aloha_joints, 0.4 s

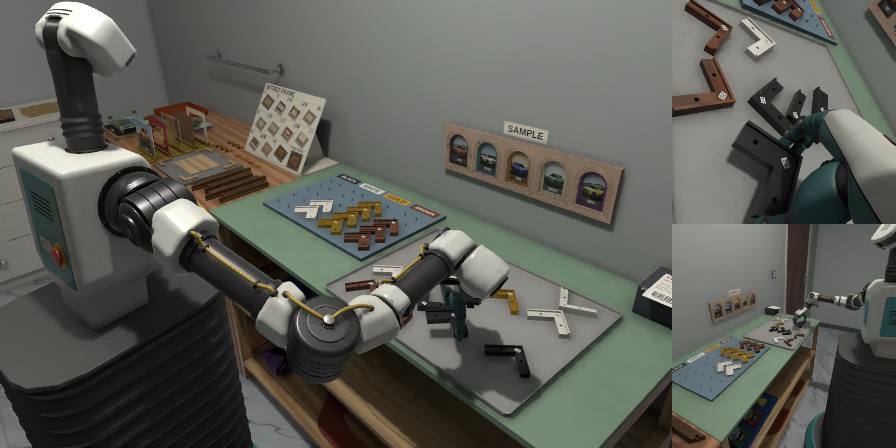R joints 11 67 88 94 -67 -47, 456 -499 61, 2 3 -100, 76 64 3, 69, tips 16 6 125, 23 89 125, 6 90 125, -10 43 56, -22 42 51. Torso joints 268. Base. Camera -309 -899 754, 64 60 -47, 66 -75 -6
[0.198, 1.172, 1.537, 1.644, -1.164, -0.812, 0.72, 0.016, 0.006, 0.125, 0.023, 0.089, 0.125, 0.006, 0.090, 0.125, -0.010, 0.043, 0.056, -0.022, 0.042, 0.051, 0.268, 0.000, 0.000, 0.000]

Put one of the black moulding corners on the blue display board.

[0.196, 1.173, 1.546, 1.640, -1.161, -0.803, 0.56, 0.018, 0.042, 0.118, 0.022, 0.071, 0.124, 0.005, 0.071, 0.122, -0.010, 0.043, 0.056, -0.021, 0.041, 0.052, 0.268, 0.010, 0.025, 0.102]
